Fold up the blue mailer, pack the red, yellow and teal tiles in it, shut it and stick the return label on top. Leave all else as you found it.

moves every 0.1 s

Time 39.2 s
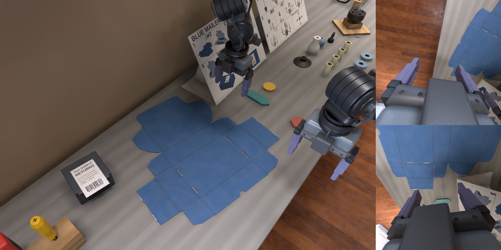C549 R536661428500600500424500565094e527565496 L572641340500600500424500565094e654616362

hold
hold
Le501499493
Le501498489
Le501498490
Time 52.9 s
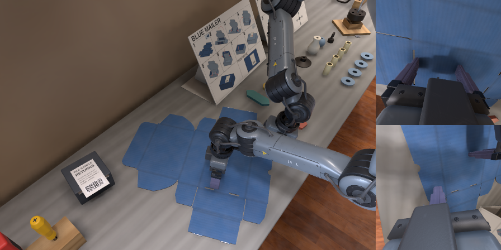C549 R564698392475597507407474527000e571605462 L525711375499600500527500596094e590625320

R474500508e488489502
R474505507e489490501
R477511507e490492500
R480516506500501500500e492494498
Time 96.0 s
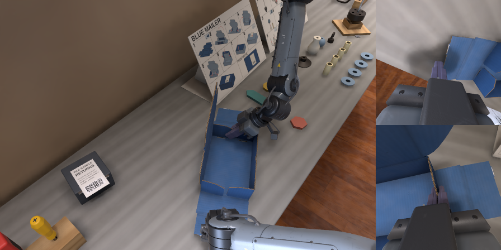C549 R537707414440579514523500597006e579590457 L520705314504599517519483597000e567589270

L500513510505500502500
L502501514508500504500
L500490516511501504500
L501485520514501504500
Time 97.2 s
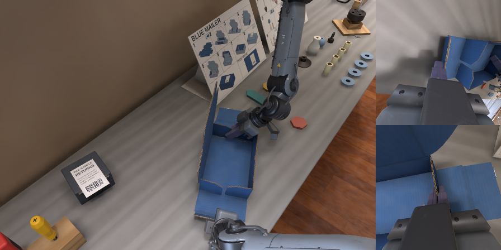C549 R537707414440579514522500597006e579590457 L521704329496587550524452584000e571591272

L504511512499500502500
L504500514498499503500
L501487502496499503500
R499506502 L500483504494499504500
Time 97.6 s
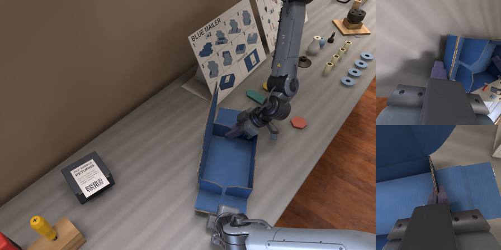C549 R537707414440579515523500597006e579590457 L522704333494588548525455586000e573592272

L501481509492498507500
L502481509491498508540
L500485501490497508540e511495489
L498489495491497507540
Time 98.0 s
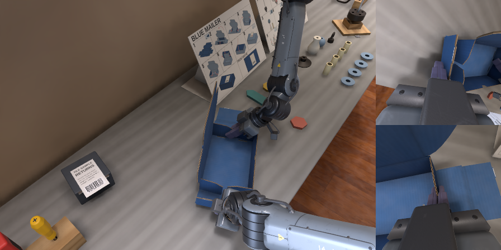C549 R537707414440579515523500597006e579590457 L522697335482592535526470592000e580590267

L499490501493498506540
L502490513496499505540
L504493522502500503540
L506498526507502500532
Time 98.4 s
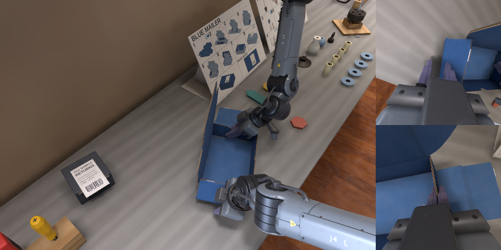C549 R537707414440579514523500597006e579590457 L522692339475592530526477594039e583590266

L510502529509503498500
L515504532509504498500
L517504536504502499500
L516505535497500499497
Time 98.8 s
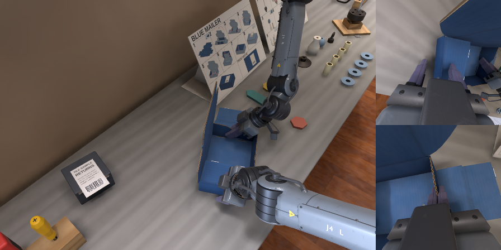C549 R536707414440579514523500597006e579590457 L526692353478589541529466590057e584593272

L510504523
L504502509
hold
hold
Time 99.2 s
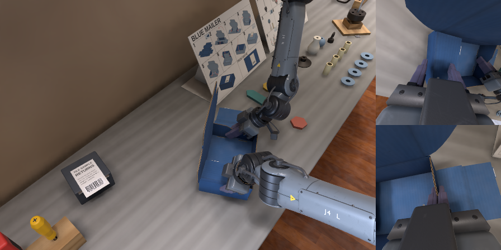C549 R536707414440579515523500597006e579590457 L529693359478590538528469591054e585595276

hold
hold
L497505505494500502497
L494509508489499505488
L493511506488497507500
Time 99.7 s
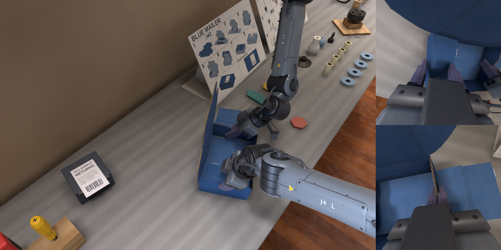C549 R536707414440579515524500597006e579590457 L527695361473592528528479594054e584597279

L496513497489496509474
L497512493491496509500
L497512492492496509478
L498511496494496509500
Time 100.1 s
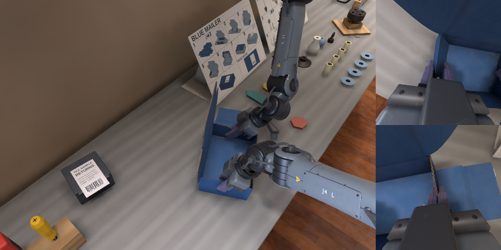C549 R536707414440579514523500597006e579590457 L526699359460590514524495597026e583599285

L498512498495497508490
R500505502 L497514498498498507490
R501504501 L497513501500500507491
R502503501e506506494 L498514501501500506491
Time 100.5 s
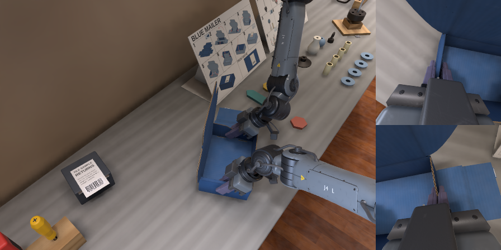C549 R536707414440579514523500597006e579590457 L524703357450586511522500597018e583600289

R502503500 L498514500501500505491
L499510500
hold
R502502500 L500503501500500500493
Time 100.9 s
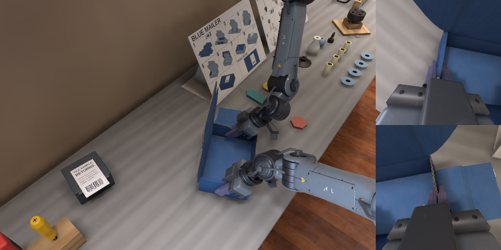C549 R536707414440579515523499597006e580590457 L524705357447584512522500597013e583601291

L500503501500500500493
L500503501500500500494
hold
hold
